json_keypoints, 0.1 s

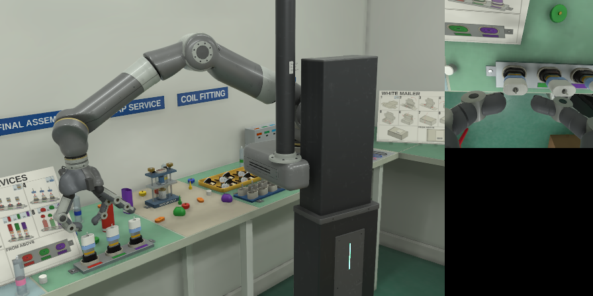R 153 670 918, 2 -6 -100, 25 -97 6, 30, tips 0 -28 159, 30 125 157, 0 25 161, -30 125 157. Base. Camera -1099 910 1434, 86 -46 -24, -48 -88 -3
{"arm": {"points": [150.8, 676.5, 1037.5, 147.0, 693.7, 916.2, 159.5, 645.9, 919.1], "thumb": [0.0, -28.0, 159.1], "index": [30.3, 124.8, 156.8], "middle": [0.0, 24.9, 160.9], "ring": [-30.3, 125.1, 156.5]}, "base": [0.0, 0.0, 0.000]}

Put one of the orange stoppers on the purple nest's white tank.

{"arm": {"points": [151.0, 676.9, 1036.5, 147.8, 691.3, 915.4, 159.0, 648.5, 918.1], "thumb": [0.0, -25.6, 158.4], "index": [30.3, 125.7, 156.6], "middle": [0.0, 22.8, 160.2], "ring": [-30.3, 125.0, 156.6]}}
